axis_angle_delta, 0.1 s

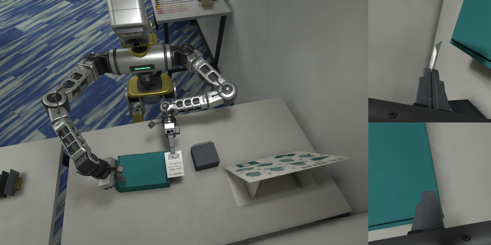R 587 -129 139, 5 34 -94, 100 0 6, 0. L 496 97 161, 95 0 -31, -31 0 -95, 0. Base. Camera 863 99 979, -53 7 -84, 14 99 0

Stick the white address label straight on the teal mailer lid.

right position: 0.0 0.0 0.0; rotation: 1.00 0.07 0.00 0.1
left position: -0.8 -5.4 0.2; rotation: -0.06 0.96 -0.27 3.7
base: 0.0 0.0 0.0
